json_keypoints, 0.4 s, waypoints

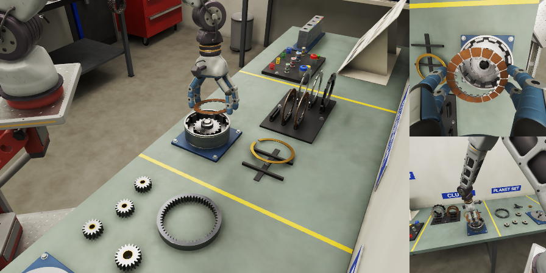R 728 -115 1001, 2 -19 -98, -79 60 -13, 107, tips 19 -63 147, 18 61 147, -18 61 147, -18 -63 147. Base. Camera 586 -927 1524, 11 78 -62, 99 -15 -1
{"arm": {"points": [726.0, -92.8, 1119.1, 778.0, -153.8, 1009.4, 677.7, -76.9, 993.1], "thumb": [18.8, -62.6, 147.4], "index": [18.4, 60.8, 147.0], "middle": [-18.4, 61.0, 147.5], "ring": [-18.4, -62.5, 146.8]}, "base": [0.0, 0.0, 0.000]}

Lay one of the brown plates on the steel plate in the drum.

{"arm": {"points": [708.5, -125.0, 1085.1, 748.0, -165.8, 965.3, 670.2, -84.6, 964.8], "thumb": [18.4, -51.8, 149.0], "index": [18.4, 40.8, 148.8], "middle": [-18.4, 43.3, 149.2], "ring": [-18.4, -42.5, 148.7]}, "base": [-0.1, -0.2, 0.000]}
